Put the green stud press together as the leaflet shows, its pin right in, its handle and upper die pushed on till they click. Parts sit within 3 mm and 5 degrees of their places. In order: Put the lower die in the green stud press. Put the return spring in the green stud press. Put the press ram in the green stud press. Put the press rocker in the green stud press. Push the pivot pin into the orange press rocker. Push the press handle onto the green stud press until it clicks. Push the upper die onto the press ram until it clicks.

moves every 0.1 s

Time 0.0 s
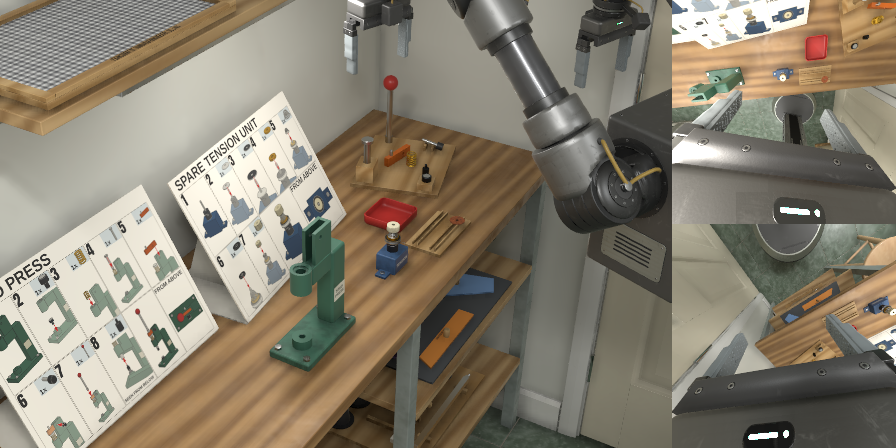C534 R627713696500600500422500438110e691623704 L520697677500600500578500562110e552637622

hold
B500500502
B500500508
B500500517
B500500527
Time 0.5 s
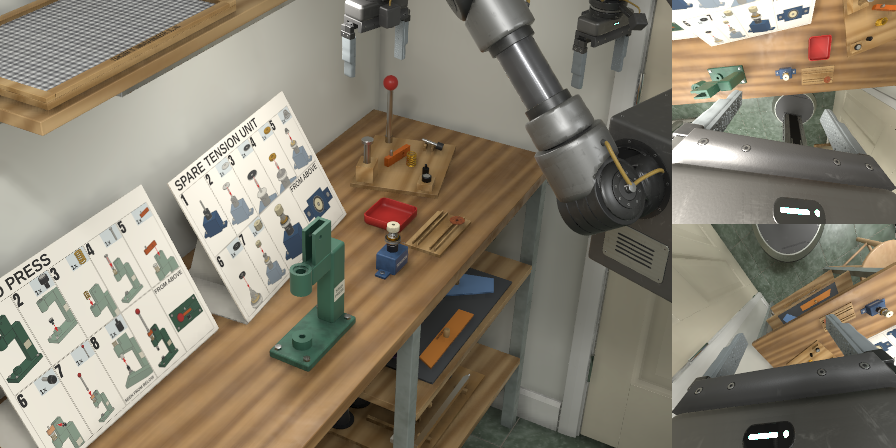C534 R624713695500600500424500435110e689623705 L518697673500600500576500565110e552637620

L499500498 B500500535
B500500542
R499500499 L499500498 B500500549
B500500556
B500500563
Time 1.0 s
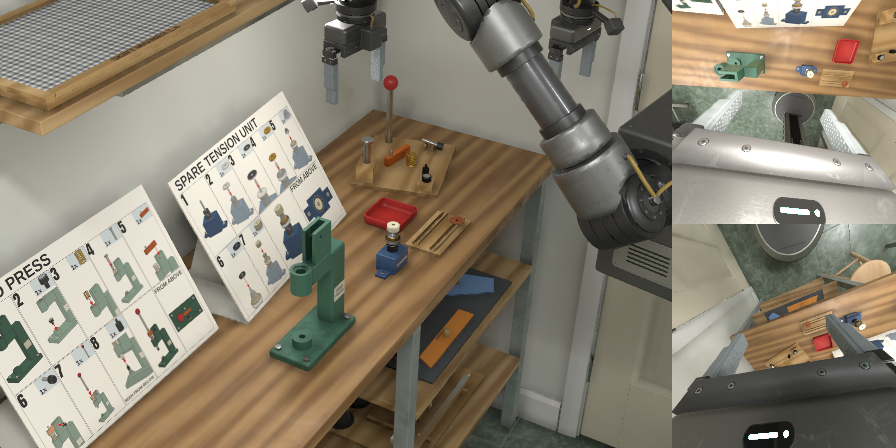C534 R608713687500600500436500423110e672624708 L507697646500600500563500577110e550637601

B500500568
B500500573
R500499499 L500500498 B500500577
B500500579
R500500499 B500500582
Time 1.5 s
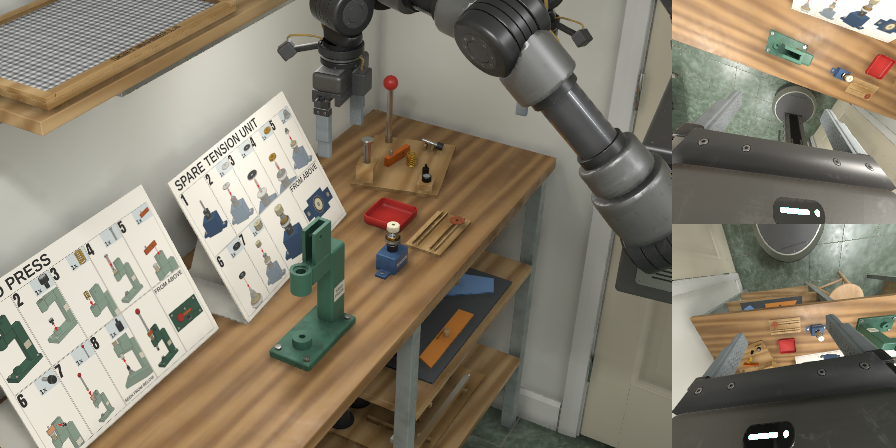C534 R587712669500600500461500408110e643623707 L502697601500600500539500592110e555637571

B500500583
B500500582
B500500582
B500500581
B500500579
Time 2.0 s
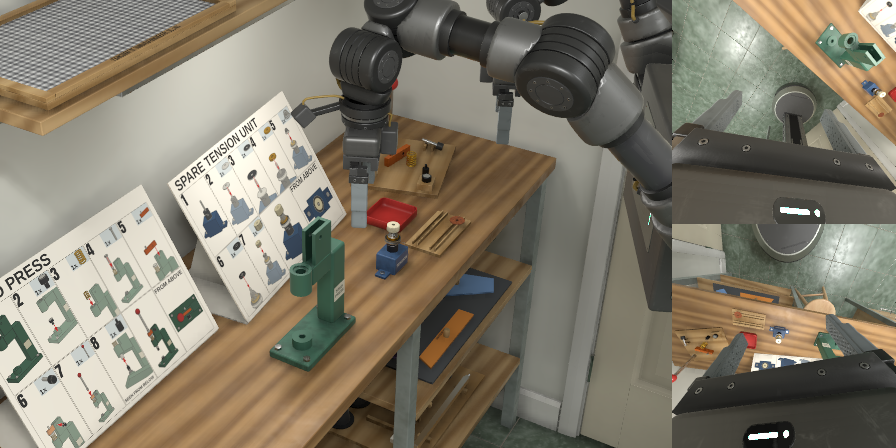C534 R571713643500600500490500400110e613624697 L511697553500600500510500600110e571637541

B500500577
B500500571
B500500566
L500499501 B500500561
B500500555
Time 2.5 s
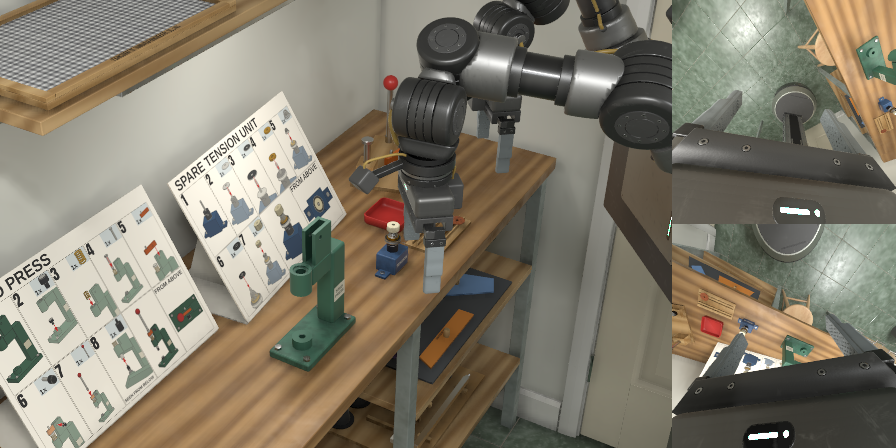C534 R565713620500600500516500401110e591624681 L529697517500600500484500599110e590637520

B500500548
L500500501 B500500540
L500500502 B500500532
R500500502 B500500523
B500500515
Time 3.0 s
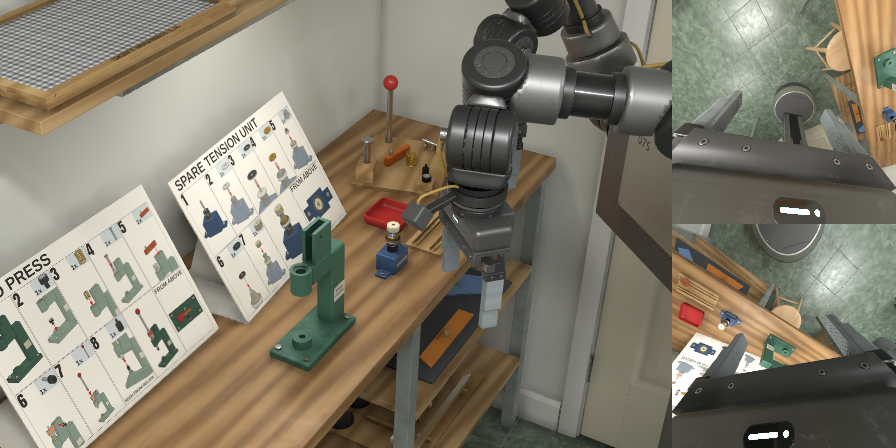C534 R564713608500600500528500404110e581624671 L541697501500600500472500596110e603637511

L499499502
hold
R500499501
hold
hold
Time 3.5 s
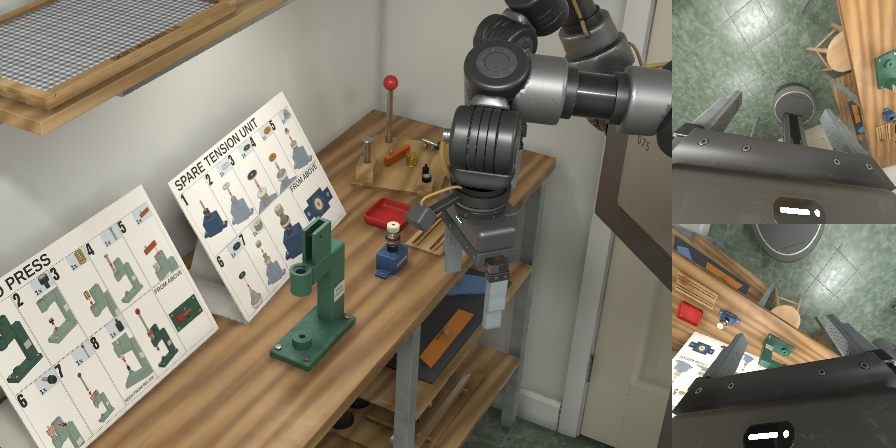C534 R564712608500600500528500404110e580623670 L541697501500600500472500596110e604637511

hold
R500499500 L500499500
R500495500e500495500 L500495500e500495500
R500489500e500489500 L500489500e500489499
R501483500e499483500 L500483500e500483499
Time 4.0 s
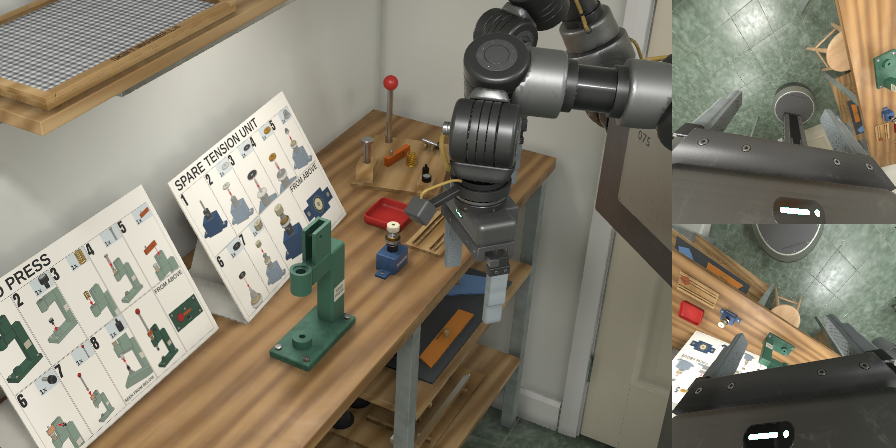C534 R563709608500600500528500404110e580621670 L541693501500600500472500596110e604635511

R501479500e500479500 L501478500e500479501
R500474500e502477501 L501473500e499477505
R500473500e503477501 L500472500e499477507
R500476501e502478501 L499476501e499478504
R500478501e500479500 L500479501e500479501
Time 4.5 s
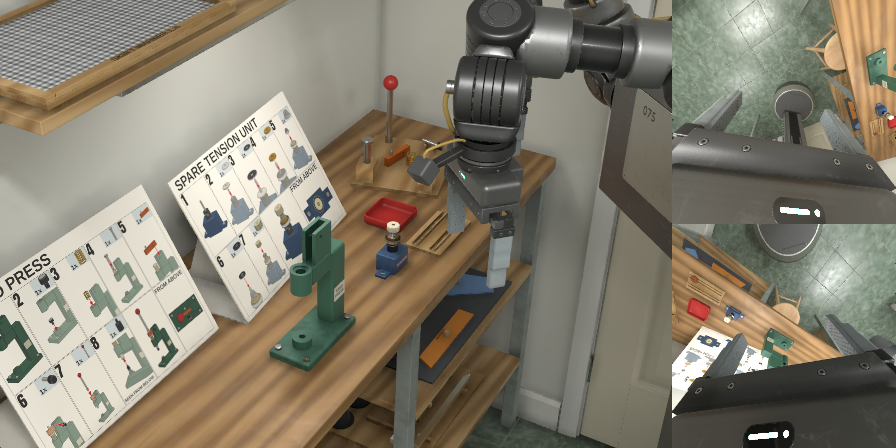C534 R564696608500600500528500404110e581610671 L541680501500600500472500596110e603623513

R500480500e499479500 L500480500e500479498
R500480499e499479499 L500479499e500479498
R500479499e500478499 L500479499e500478499
R500478500e500478500 L500478500e500478500
R501478501e500478500 L500478501e500478500
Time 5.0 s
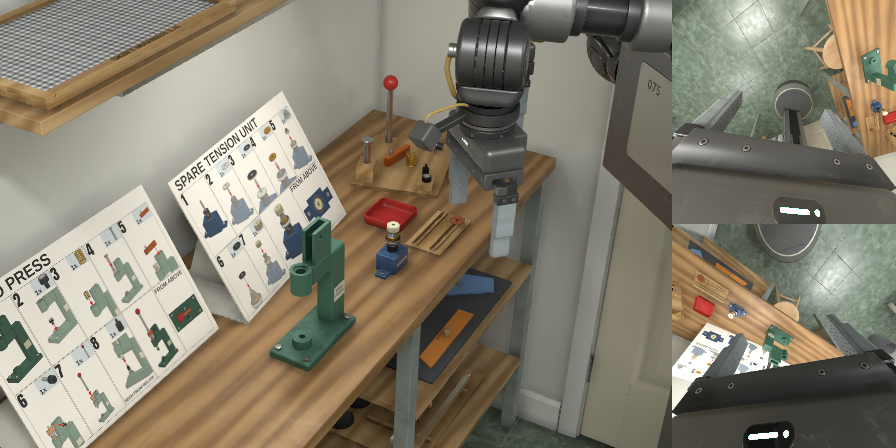C534 R564685607500600500528500404110e581599671 L541669501500600500472500596110e603612513

R501478501e500478500 L500478501e500478499
R500478500e500478500 L501478500e500478500
R500477499e500478500 L500477500e500478501
R500478500e499478500 L500478500e500478500
R500479500e499478500 L500479500e500478499
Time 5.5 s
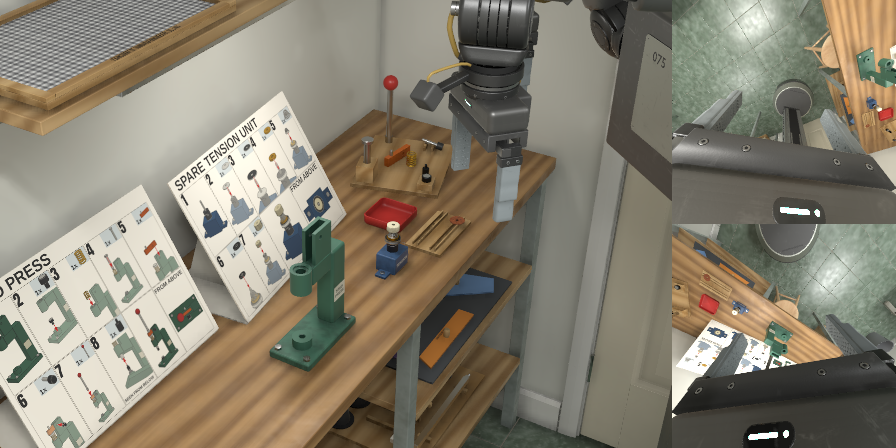C534 R564674608500600500528500404110e581587671 L541658501500600500472500596110e603600513

R500479500e499478500 L500479500e501478498
R500482500e498479499 L500481500e501479496
R500487500e497483499 L501486500e501483493
R500493500e498490499 L500493500e501490495
hold
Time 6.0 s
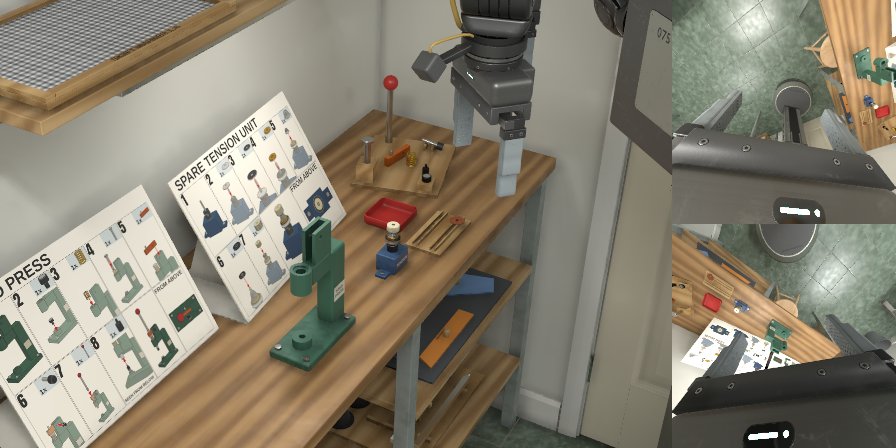C534 R564667608500600500528500404110e580578670 L541651501500600500472500596110e604591511

hold
hold
hold
R501500502499501500460 L501499500
R500504509497505497460e488509518
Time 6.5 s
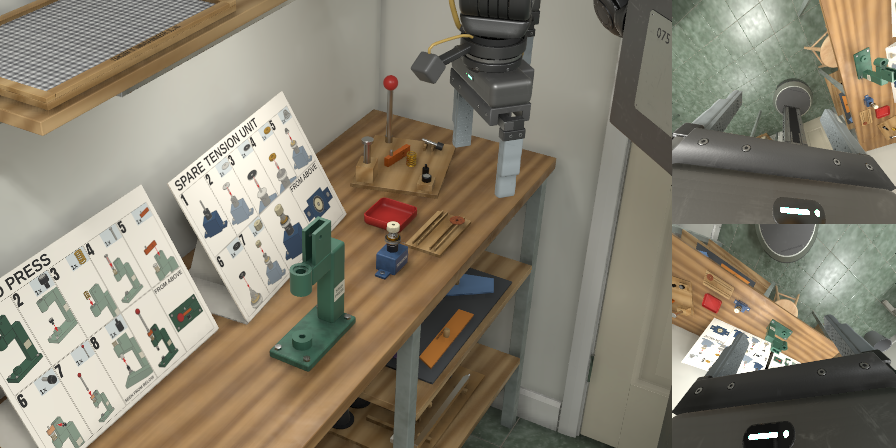C534 R564667608500600499527499404099e580578671 L541651501500600500472500596110e604591511

R497508519494509494460e477520536
R493515531490515492460e473530556
R489521539487519490461e477539570
R488525542484521489500e478554580
R488528542483522489500e486564582
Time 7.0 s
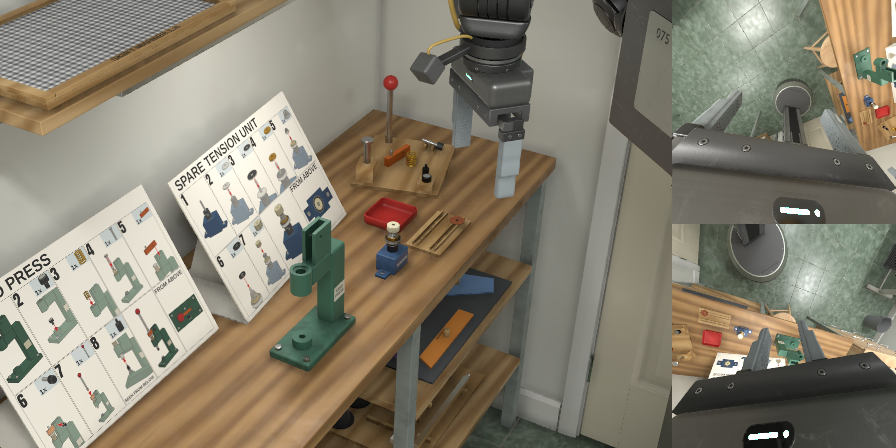C534 R559677625513596475495475403038e568596701 L541651501500600500472500596110e604591511

R487531539483523490500
R487533535483523490500e508575572
R486535531483523490500e515580564
R484538530483523489500e524579556
R483540528484523489500e530574545
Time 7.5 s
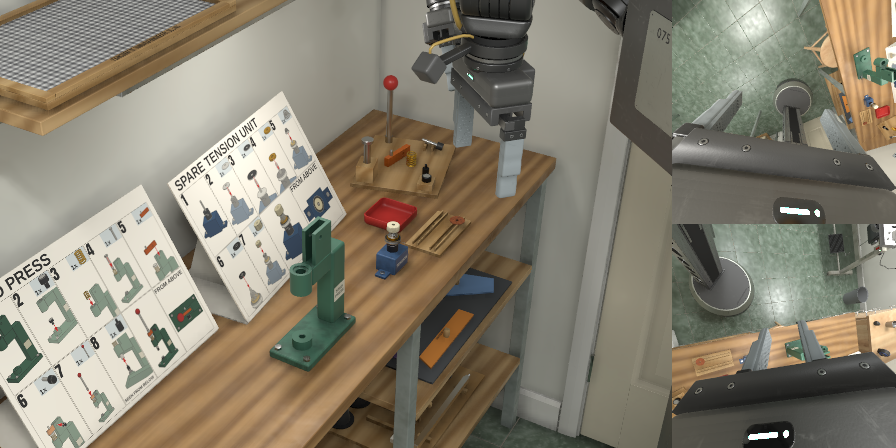C534 R552696643513580441451453426038e573635737 L541651501500600500472500596110e604591511

R484542527485524488500
R485544524485523487500
R485545520484522487500
R486546518485521487500
R486547518486521486500
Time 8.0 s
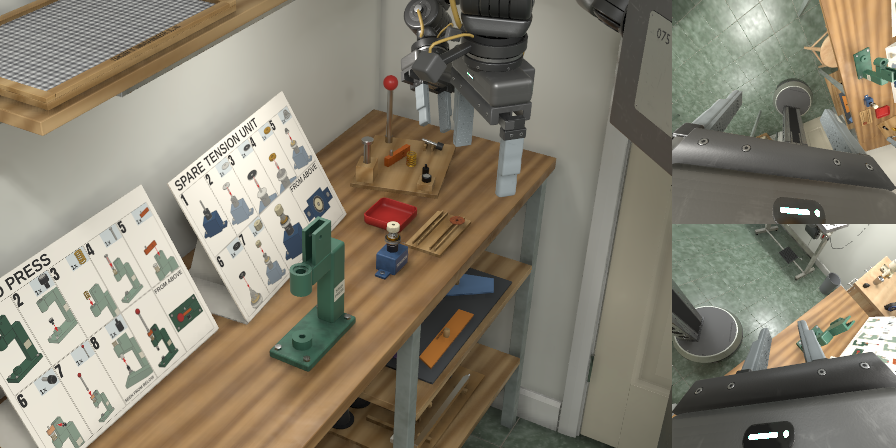C534 R544719655501558419418454466038e591662751 L541651501500600500472500596110e604591511

R487548519487520486500e513511506
R490550521488520485500e505506501
R493550524490521486500e501505500
R496548527492522486500
R500545531494524486500
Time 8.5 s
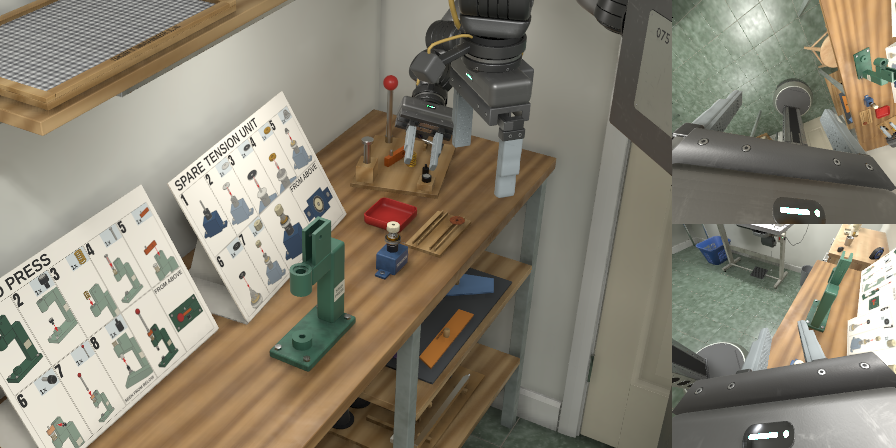C534 R540745667482545412403476508038e593666752 L541651501500600500472500596110e604591511

R502542535495525487500
R505539539497526488500e500507500
R507537543498526489500e499508499
R508534546498528490500e498509498
R509531547499529491500e497512497
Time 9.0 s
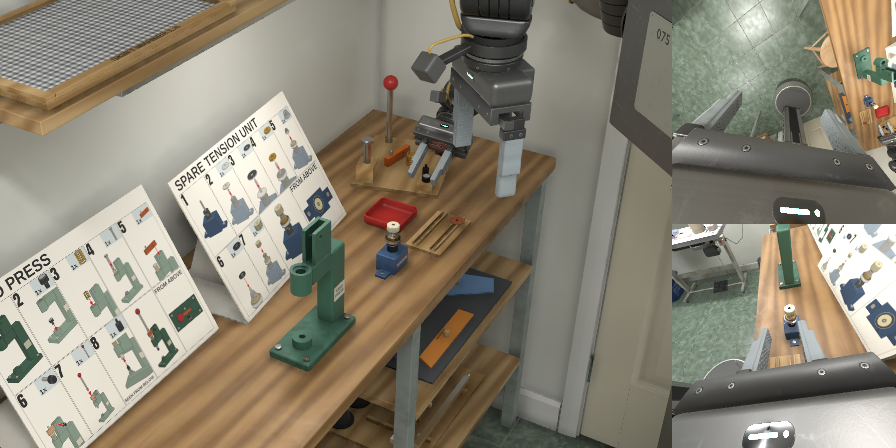C534 R544765690452548427416497553038e593670751 L541651501500600500472500596110e604591511

R511528549500530492500e500514497
R512525550500530494500e504517498
R514524553501531495500e506518499
R517525558502534495500e506524498
R518522559502534496500e506522498
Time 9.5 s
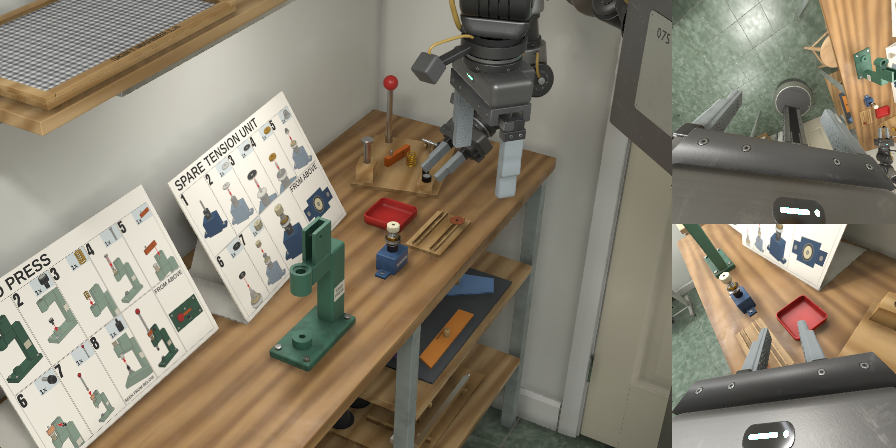C534 R551777718426556461455502589038e595677751 L541651501500600500472500596110e604591511

R516518556502532497500e506519498
R514516551502529497500e508516499
R512515545502525498500e508514499
R506514532502519498500
R501512520501513499500
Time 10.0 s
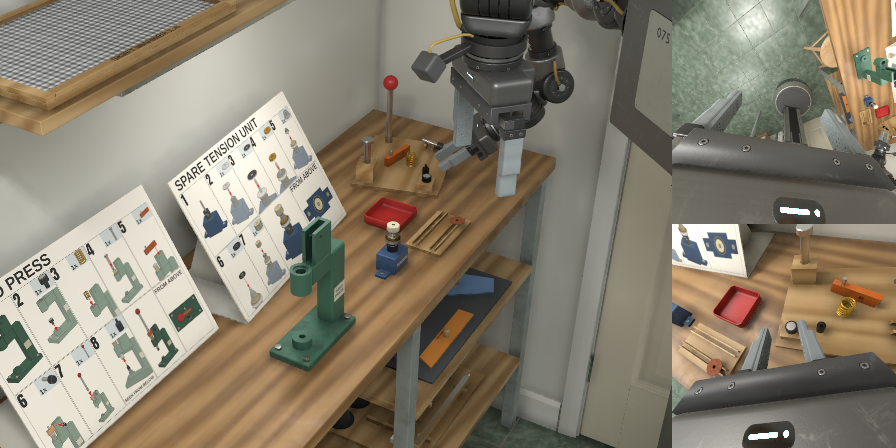C534 R557785741420560497496500600038e599685750 L541651501500600500472500596110e604591511

R499508508
hold
R499501499
hold
R499501499
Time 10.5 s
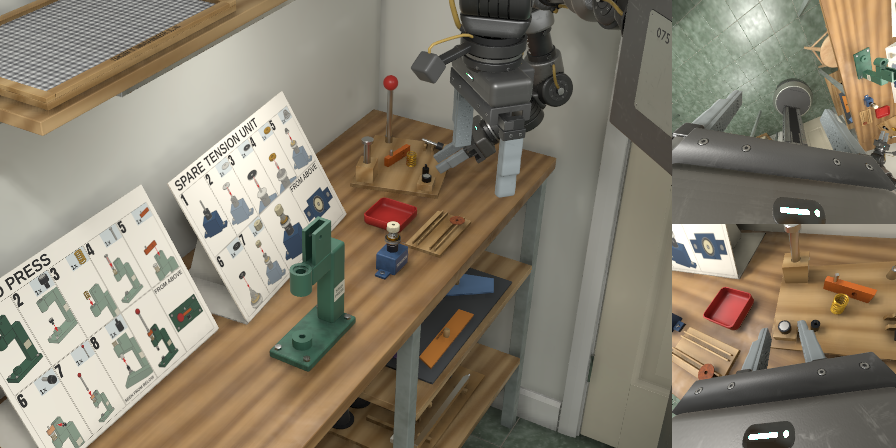C534 R557786743420560499499500600038e599686750 L541651501500600500472500596110e604591511

R496505499
R491510498500501499500
R488513499
R487513499
R489512499
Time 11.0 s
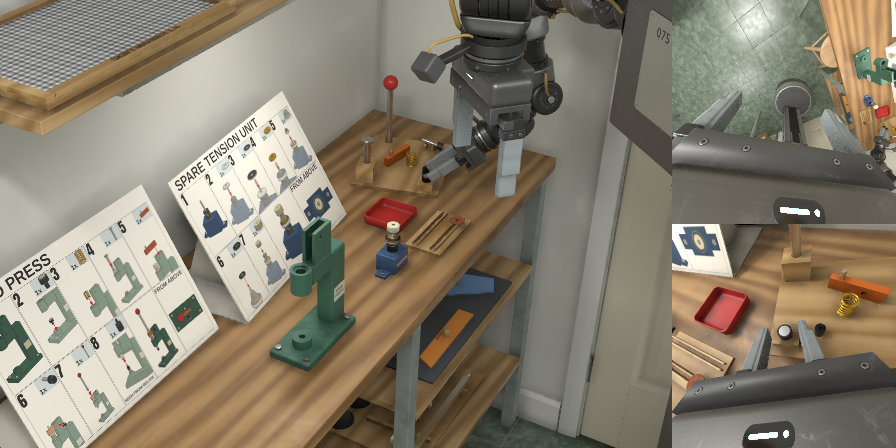C534 R552792742420560500500500600038e597690748 L541651501500600500472500596110e604591511

R491510499
R495505500
hold
hold
R500500500500500500462
hold
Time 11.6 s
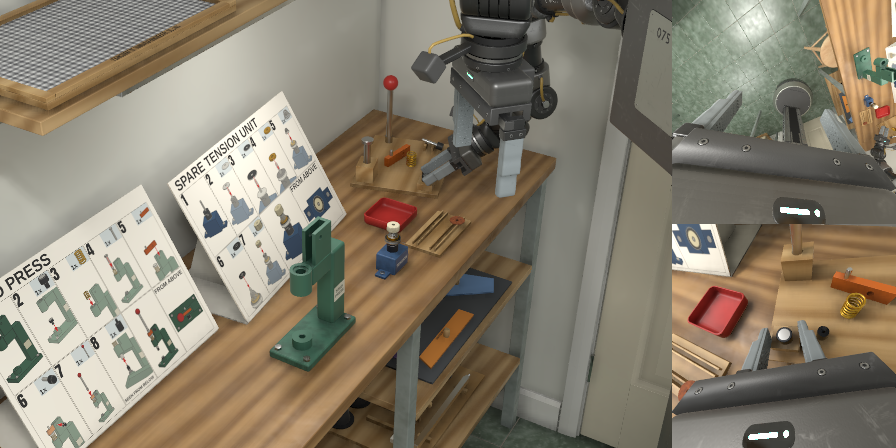C534 R550794742420560500500500600038e597692748 L541651501500600500472500596110e604591511

hold
hold
hold
hold
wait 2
R500491499
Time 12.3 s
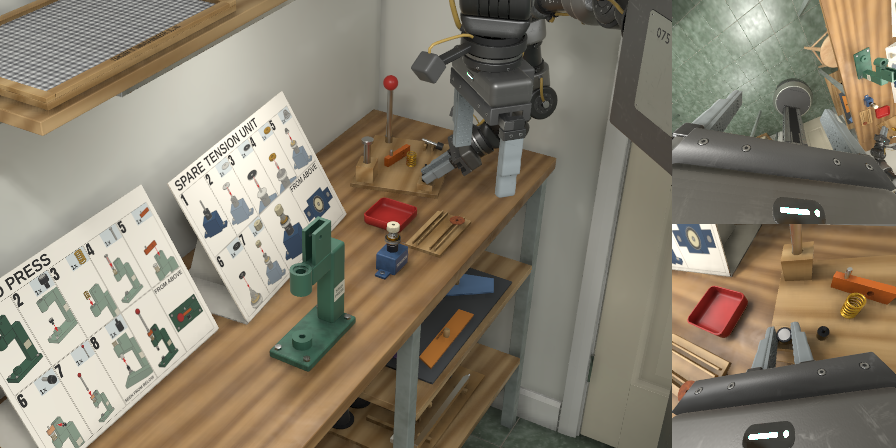C534 R550794742420561500500500600020e597692747 L541651501500600500472500596110e604591511

R500482497
R496476489499500499500
R492476479498500498500
R488475469497500497500
R485474461496500497500
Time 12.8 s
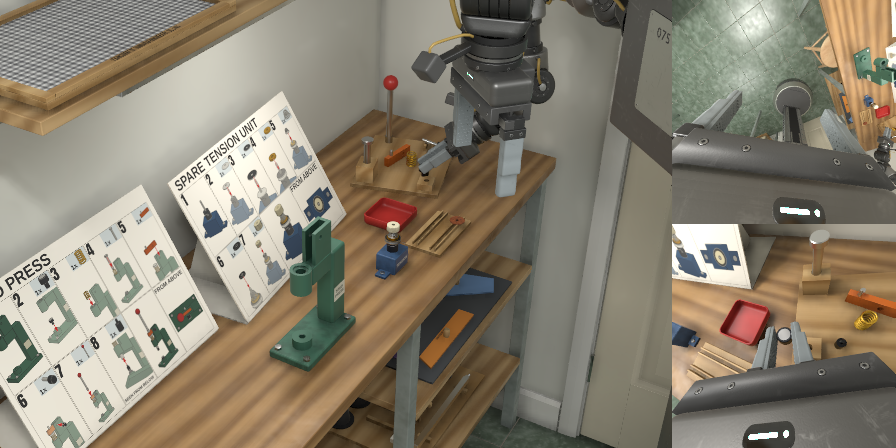C534 R546781732422563499501503600020e596680751 L541651501500600500472500596110e604591511

R483473456496501496500
R483474454496501495500
R484476452496500496500
R485478451496499496500
R485480450496499496500
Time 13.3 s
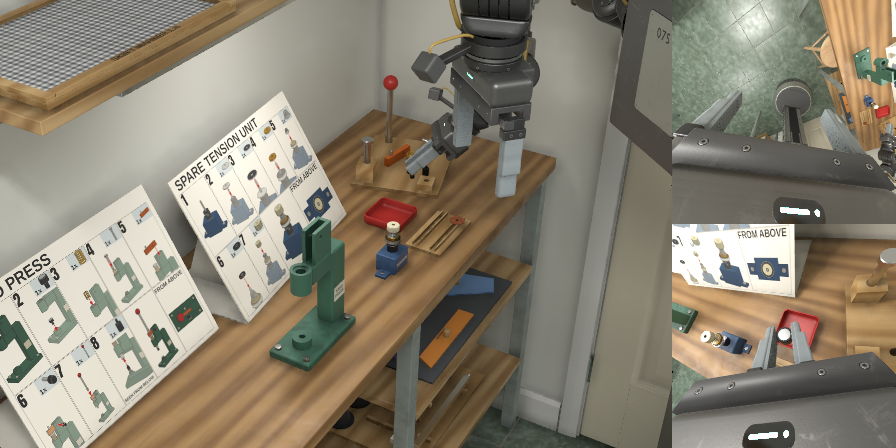C534 R538769708427568495502509600020e595672752 L541651501500600500472500596110e604591511

R484482449496500496500
R485484448496500496500
R485486447496499496500 L500500500
R486489446496499497500
R487493445496499497500e469520481
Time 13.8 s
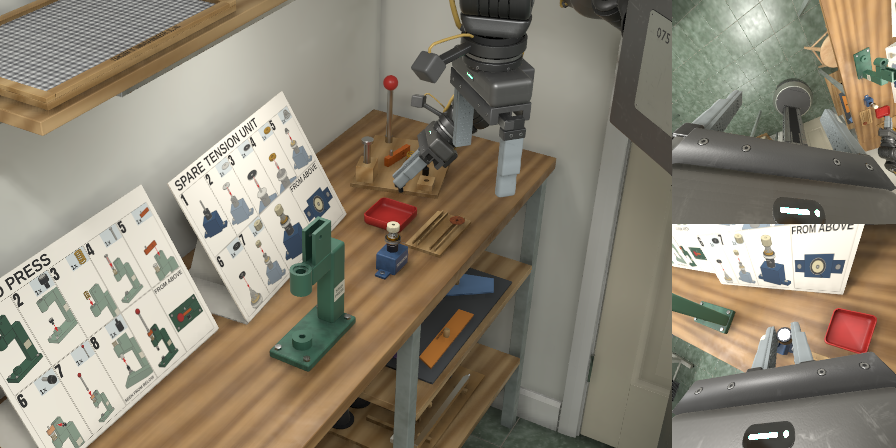C534 R530762680432572490502516599020e588678748 L541651501500600500472500596110e604591511

R488496445497499497500e465521477
R487498444497499497500e460521471
R489503445497500497500
R490506446497500498500
R491510446498500498500
